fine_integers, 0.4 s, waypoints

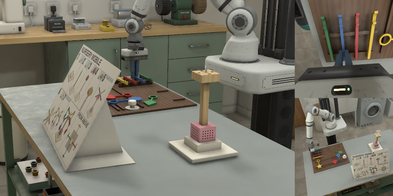R 368 -344 840, -1 0 -100, 100 -6 -1, 7. Base. Camera 1359 1547 1338, -47 -84 -27, -87 49 1
36812,-34363,84032,-22778,-21542,17,673,0,0,0

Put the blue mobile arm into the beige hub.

37466,-32095,90056,-23402,-20887,15,0,18,0,0
